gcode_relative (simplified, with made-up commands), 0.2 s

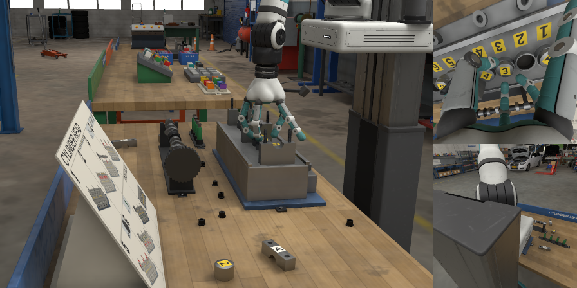R 373 262 141, 0 0 -100, 95 32 0, 46, tips 0 -31 146, 113 -37 130, 18 25 146, -18 25 146, -111 -36 130. Base. Camera 710 1524 466, -16 -95 -26, -99 16 1

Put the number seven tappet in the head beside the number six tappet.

G91 G1 X6.1 Y-12.4 Z34.7 A0.0 B0.0 C0.0 S46.6
M100 (index) 1.2 -0.7 -1.3
